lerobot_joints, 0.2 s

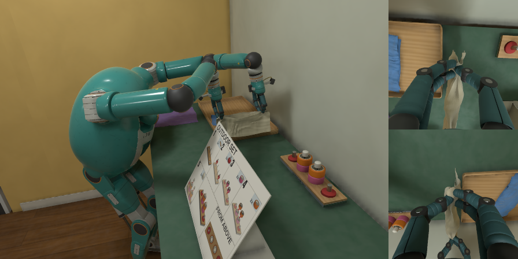R joints 115 30 -69 93 88 -91 -28, 470 80 167, 15 8 -99, -43 90 0, 0, tips 0 -8 143, 12 8 145, -12 8 145. L joints 108 47 -66 67 -98 95 -21, 650 161 169, 17 6 -98, 43 -90 2, 0, tips 0 11 144, 12 -2 145, -12 -2 145. Torso joints 419. Base. Camera 692 -1062 667, -27 86 -43, 96 25 -9
{"right_j1.pos": 115.5, "right_j2.pos": 29.8, "right_j3.pos": -68.9, "right_j4.pos": 92.6, "right_j5.pos": 87.5, "right_j6.pos": -91.1, "right_j7.pos": -27.6, "right_grip.pos": 0, "right_thumb_x.pos": 0.0, "right_thumb_y.pos": -7.9, "right_thumb_z.pos": 143.4, "right_index_x.pos": 11.5, "right_index_y.pos": 7.6, "right_index_z.pos": 144.9, "right_middle_x.pos": -11.5, "right_middle_y.pos": 8.0, "right_middle_z.pos": 145.4, "left_j1.pos": 108.5, "left_j2.pos": 46.6, "left_j3.pos": -66.0, "left_j4.pos": 67.3, "left_j5.pos": -98.5, "left_j6.pos": 94.6, "left_j7.pos": -20.9, "left_grip.pos": 0, "left_thumb_x.pos": 0.0, "left_thumb_y.pos": 11.2, "left_thumb_z.pos": 144.0, "left_index_x.pos": 11.5, "left_index_y.pos": -1.9, "left_index_z.pos": 145.5, "left_middle_x.pos": -11.5, "left_middle_y.pos": -1.9, "left_middle_z.pos": 145.1, "t1.pos": 418.8, "forward.pos": 0.0, "left.pos": 0.0, "turn_left.pos": 0.0}

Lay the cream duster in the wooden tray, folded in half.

{"right_j1.pos": 114.8, "right_j2.pos": 28.3, "right_j3.pos": -69.8, "right_j4.pos": 87.9, "right_j5.pos": 84.7, "right_j6.pos": -88.9, "right_j7.pos": -30.9, "right_grip.pos": 0, "right_thumb_x.pos": 0.0, "right_thumb_y.pos": 0.3, "right_thumb_z.pos": 139.6, "right_index_x.pos": 11.5, "right_index_y.pos": 2.2, "right_index_z.pos": 142.9, "right_middle_x.pos": -11.5, "right_middle_y.pos": 1.0, "right_middle_z.pos": 142.4, "left_j1.pos": 108.7, "left_j2.pos": 44.1, "left_j3.pos": -67.1, "left_j4.pos": 60.4, "left_j5.pos": -100.9, "left_j6.pos": 91.9, "left_j7.pos": -25.3, "left_grip.pos": 0, "left_thumb_x.pos": 0.0, "left_thumb_y.pos": 1.9, "left_thumb_z.pos": 139.7, "left_index_x.pos": 11.5, "left_index_y.pos": 6.4, "left_index_z.pos": 141.6, "left_middle_x.pos": -11.5, "left_middle_y.pos": 5.0, "left_middle_z.pos": 141.7, "t1.pos": 418.8, "forward.pos": -0.2, "left.pos": 0.2, "turn_left.pos": 0.0}
